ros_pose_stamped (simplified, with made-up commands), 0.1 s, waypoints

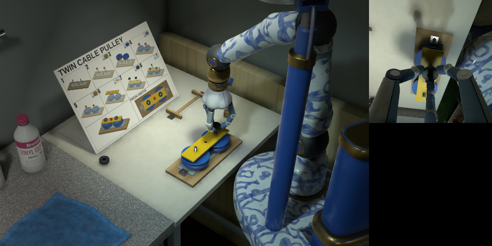R 313 166 102, 0 0 -100, -98 -20 0, 26, tips 0 -22 145, 18 10 145, -17 10 145. Base. Camera -831 706 1130, 73 -28 -63, -35 -94 0
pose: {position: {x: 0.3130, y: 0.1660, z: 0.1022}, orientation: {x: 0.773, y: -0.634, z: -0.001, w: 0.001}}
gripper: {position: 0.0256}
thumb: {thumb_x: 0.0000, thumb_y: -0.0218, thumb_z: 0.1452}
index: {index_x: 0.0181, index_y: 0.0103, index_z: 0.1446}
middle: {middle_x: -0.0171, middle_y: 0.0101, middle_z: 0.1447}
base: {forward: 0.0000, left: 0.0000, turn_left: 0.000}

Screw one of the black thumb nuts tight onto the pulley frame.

pose: {position: {x: 0.3140, y: 0.1657, z: 0.0990}, orientation: {x: 0.773, y: -0.634, z: -0.001, w: 0.000}}
gripper: {position: 0.0110}
thumb: {thumb_x: 0.0000, thumb_y: -0.0105, thumb_z: 0.1405}
index: {index_x: 0.0037, index_y: 0.0022, index_z: 0.1371}
middle: {middle_x: -0.0026, middle_y: 0.0019, middle_z: 0.1375}
base: {forward: -0.0003, left: 0.0002, turn_left: 0.000}
